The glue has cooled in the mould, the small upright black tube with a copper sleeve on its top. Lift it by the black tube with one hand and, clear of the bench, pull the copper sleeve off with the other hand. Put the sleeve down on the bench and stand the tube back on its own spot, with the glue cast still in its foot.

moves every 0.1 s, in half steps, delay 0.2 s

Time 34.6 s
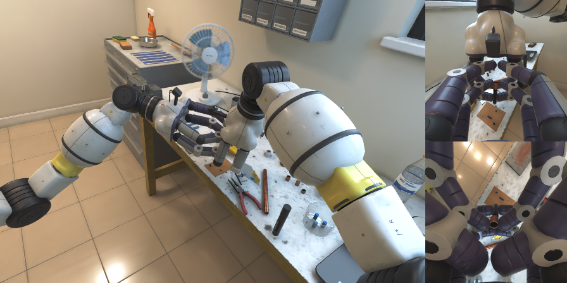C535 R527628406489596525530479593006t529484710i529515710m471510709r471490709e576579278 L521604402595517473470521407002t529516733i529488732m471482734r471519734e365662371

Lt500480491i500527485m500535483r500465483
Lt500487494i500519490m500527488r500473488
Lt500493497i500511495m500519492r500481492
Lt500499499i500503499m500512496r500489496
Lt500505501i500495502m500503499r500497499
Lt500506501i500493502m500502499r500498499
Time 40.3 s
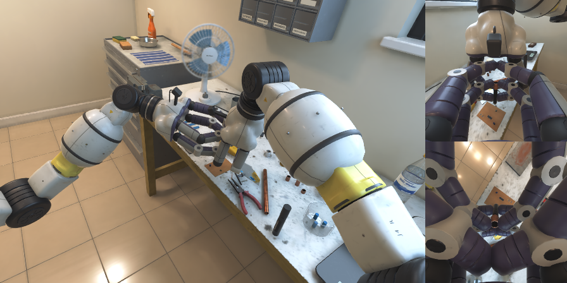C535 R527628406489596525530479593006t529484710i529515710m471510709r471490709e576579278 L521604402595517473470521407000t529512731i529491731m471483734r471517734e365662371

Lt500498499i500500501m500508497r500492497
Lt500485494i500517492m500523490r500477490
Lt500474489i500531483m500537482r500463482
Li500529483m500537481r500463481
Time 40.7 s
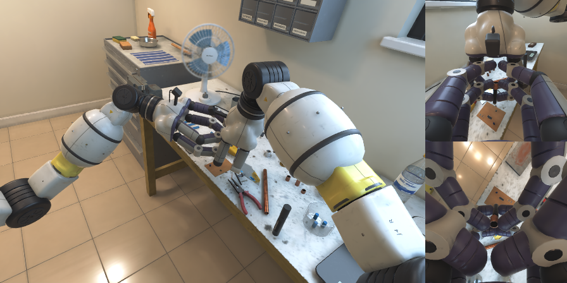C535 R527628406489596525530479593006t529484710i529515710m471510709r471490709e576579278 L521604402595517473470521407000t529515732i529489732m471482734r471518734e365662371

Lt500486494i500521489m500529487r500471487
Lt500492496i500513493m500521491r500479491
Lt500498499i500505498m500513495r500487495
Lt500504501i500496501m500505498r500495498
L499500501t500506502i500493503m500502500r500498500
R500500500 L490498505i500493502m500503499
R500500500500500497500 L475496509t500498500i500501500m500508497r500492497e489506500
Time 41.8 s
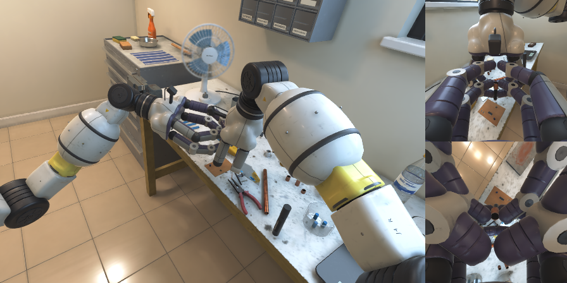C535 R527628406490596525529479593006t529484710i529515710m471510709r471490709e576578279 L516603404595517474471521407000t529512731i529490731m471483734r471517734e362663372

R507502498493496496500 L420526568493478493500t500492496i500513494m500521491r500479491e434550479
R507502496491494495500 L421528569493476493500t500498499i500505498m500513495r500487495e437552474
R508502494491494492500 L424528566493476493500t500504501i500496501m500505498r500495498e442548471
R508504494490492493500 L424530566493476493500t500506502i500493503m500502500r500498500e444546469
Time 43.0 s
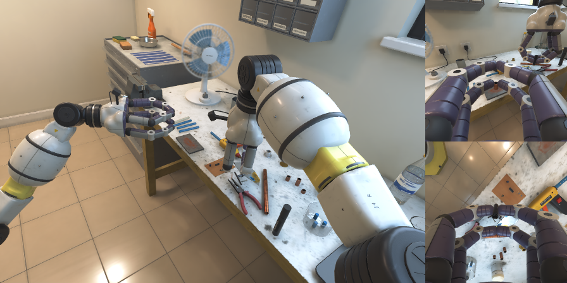C535 R534630402499600508514492599006t529484710i529515710m471510709r471490709e569574286 L468617445598505520520508402000t529510730i529491730m471484733r471517733e329688357

R508516494491494492500 L461538573494476495500t500504502i500496502m500505499r500495499e503520470
R507520496493494493500 L491548574494478495500t500506502i500493503m500502499r500498499
R506524497 L526550560497484497500r500497499
R503526497 L547544544t500493497i500509496m500515494r500485494
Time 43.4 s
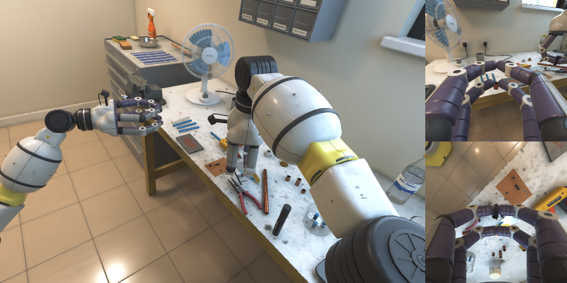C535 R536633400504600502508498600006t529484710i529515710m471510709r471490709e566573289 L455623461593502536536502407000t529513731i529490731m471483734r471518734e325693351

R501522499 L547534525t500480491i500527487m500530486r500470486
R500522500 L536530514t500474487i500536480m500539479r500461479e532502492
R500518500 L519526506t500480490i500529484m500536481r500464481e521506487
R501514499 L510520501t500487494i500521490m500529487r500471487e508506488
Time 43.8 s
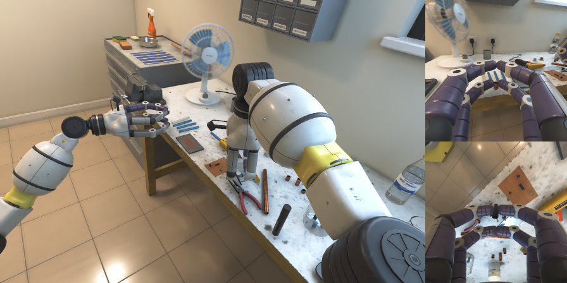C535 R537638400505600500506500600006t529484710i529515710m471510709r471490709e566575289 L461632471591500541541500409000t529511731i529491731m471483734r471517734e331692351

R501510499 L503512500t500493496i500513494m500521491r500479491
R501512499 L501508499t500497498i500507497m500516494r500484494
R501512499 Lt500502499i500501498m500511495r500489495
R503510497 Lt500512502i500488503m500501499r500499499
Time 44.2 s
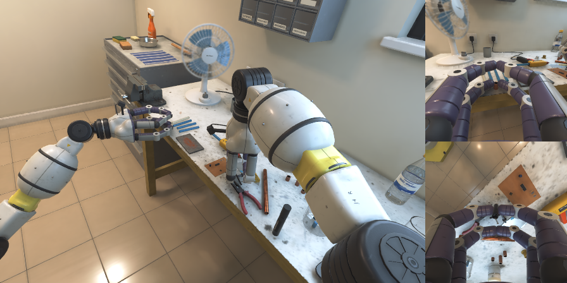C535 R537641400505600500507500600006t529484710i529515710m471510709r471490709e567576289 L464636472591501542542500409000t529511731i529491731m471483733r471517733e333693349

R503508497 Lt500519503i500478504m500493500r500507500
R501508499 Lm500492501r500508501
R500506497 Lt500507502i500489502m500492501r500508501
R500506497 Lt500500501i500498501m500496501r500504501
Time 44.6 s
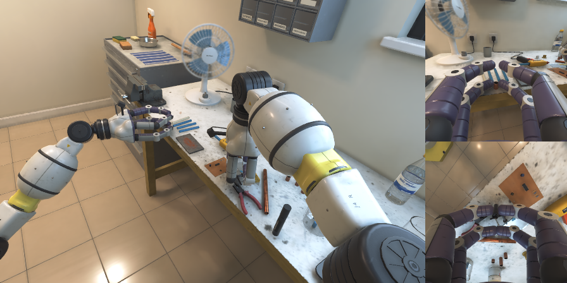C535 R537643399505600500506500600006t529484710i529515710m471510709r471490709e567578288 L464637472591501542542500409016t529523732i529481733m471481734r471519733e333693349

R501504499 Lt500498500i500501500m500499500r500501500
R503504500 Lt500498500i500502500
R500504500 Lt500498500i500502500r500499500
Li500502500
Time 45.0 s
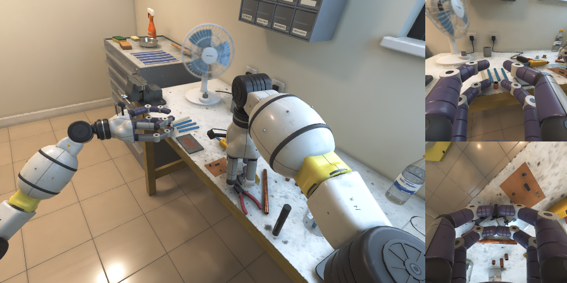C535 R537644399505600500507500600006t529484710i529515710m471510709r471490709e568578288 L464637472591501542542500409033t529529734i529471735m471474734r471526734e333693349

Lt500499500i500502500
Lt500499500
hold
Li500501500
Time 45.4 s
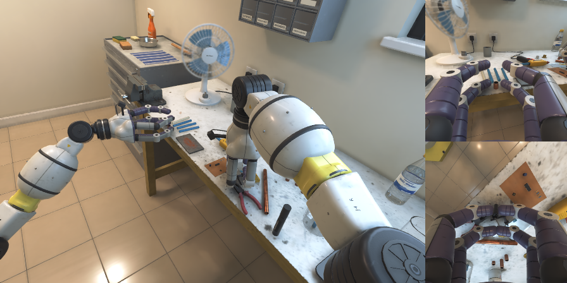C535 R537645399505600500506500600006t529484710i529515710m471510709r471490709e568579287 L464637472591501542542500409029t529527734i529473735m471474734r471525734e333693349

Rt500514491i500479489m500481489r500519489 Lt500504501i500496500m500495500r500506500
Rt500505497i500492496m500492496r500508496 L493498496
Rt500499500i500501500m500501500r500499500 L481494491
Rt500497500i500503500m500503500r500497500 L464486483499500501500
R500502500t500495500i500504500m500504500r500496500 L451476473497500503500
Rt500490501i500510499m500512500r500488500 L441466464495500509500e460502501
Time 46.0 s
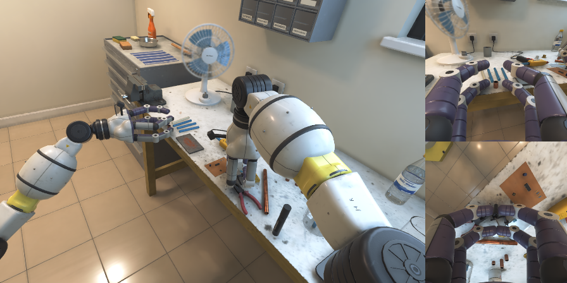C535 R537645399505600500507500600007t529483710i529516710m471511709r471490709e568579287 L462636471590501543543500410035t529530735i529470735m471470734r471531734e332694348

R500500500t500495500i500505500m500508501r500492501 L436458457493502513500e459496511
R500488500t500488500i500511500m500515501r500485501 L435450455495502514500e457490520
R500474500t500490500i500507501r500489501 L444458461495502514500e457486525
R500456500t500494500 L455466469495504511500e465484525
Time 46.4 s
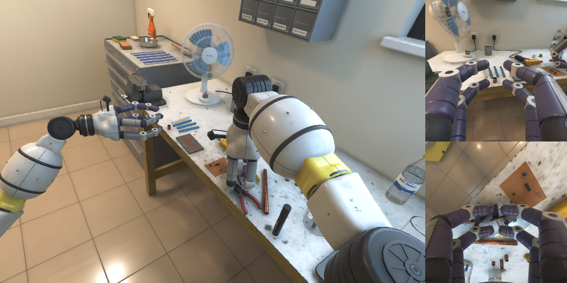C535 R537645399505600500506500600024t529475711i529524710m471520709r471480709e568579287 L450630464590507543544499410035t529530735i529470735m471469734r471531734e324695348

R500442497t500501500 L464472474496504510500
R498422490504500498500t500503500 L474480481
R495410479513500495500 L484488488499502504500
R493418463520500494500t500501500 L494494495
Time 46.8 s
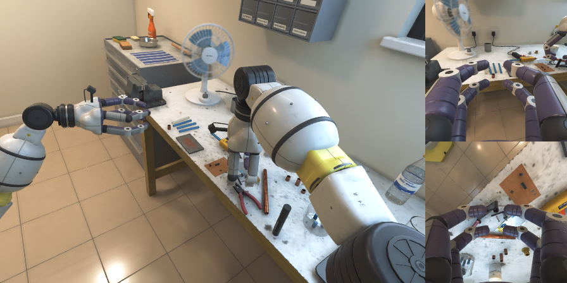C535 R537637399505600500506499600038t529467711i529531711m471530710r471470710e567575288 L440623457589516543543500410035t529530735i529470735m471469734r471531734e317693351

R490432452527500492500 L499496499
R491454454524500495500
R493464461520500497500
R494474475511500500500
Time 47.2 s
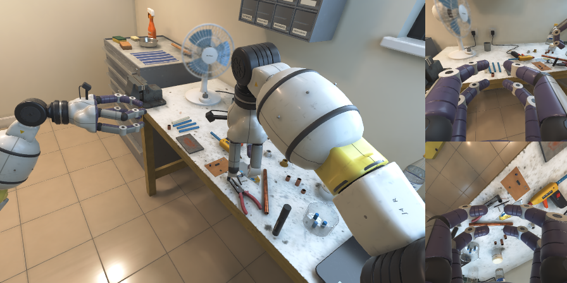C535 R536620393510598514506485599036t529469711i529531711m471530710r471469710e575568277 L438621455589517542543500410035t529530735i529470735m471469734r471531734e315692353

R498486484506500500500
R500494494501498501500
R500500497
hold
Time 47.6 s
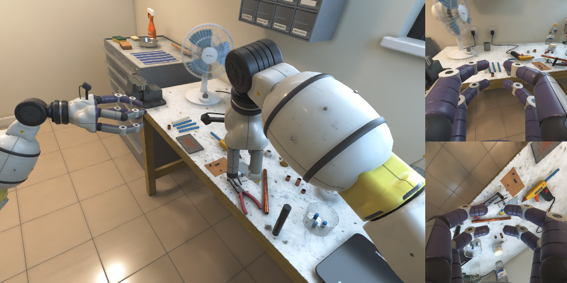C535 R535614387513595526506473596036t529469711i529531711m471530710r471469710e582567268 L438621455589517542543500410035t529530735i529470735m471469734r471531734e315692353

hold
hold
hold
hold
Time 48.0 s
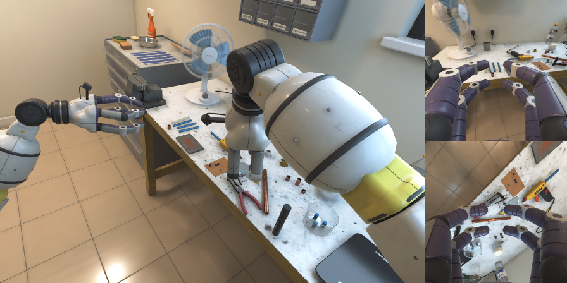C535 R535614387513596526505473596036t529469711i529531711m471530710r471469710e582567267 L438621455589518542543500410035t529530735i529470735m471469734r471531734e315692353

hold
hold
hold
hold
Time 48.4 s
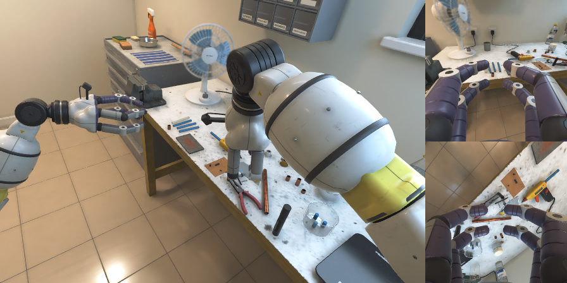C535 R535614387513596526505473596036t529469711i529531711m471530710r471469710e582567267 L438621455589518542543500410035t529530735i529470735m471469734r471531734e315691353

hold
hold
hold
hold
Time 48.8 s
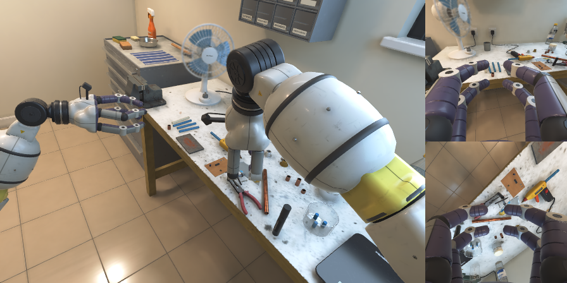C535 R535614387513596526505473596036t529469711i529531711m471530710r471469710e582567268 L438621455589518542543500410035t529530735i529470735m471469734r471531734e315691353

done
